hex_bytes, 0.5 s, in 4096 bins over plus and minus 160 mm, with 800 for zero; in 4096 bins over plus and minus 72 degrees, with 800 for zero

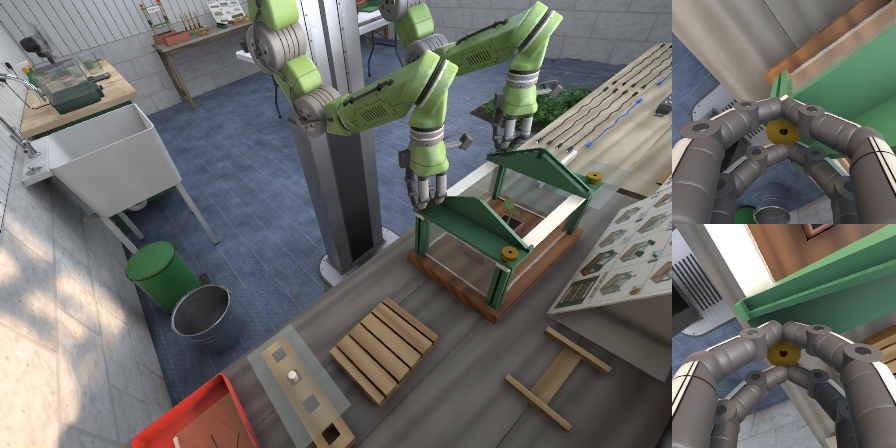R 119 454 526, 0 100 0, 21 0 -98, 0, tips 19 -7 147, 18 5 146, -18 8 147, -18 -4 146. L 360 458 707, 0 100 0, -2 0 -100, 0, tips 19 3 144, 18 -7 145, -18 -2 144, -18 6 146. Base. Camera 661, -11 68 73, 99 17 0

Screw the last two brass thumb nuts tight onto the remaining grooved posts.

8087FD7FF800800800E267F67A680880086581480085081A80074D8118097FA802800800800E2280784E80F8007A981D80076F821800867822800800800
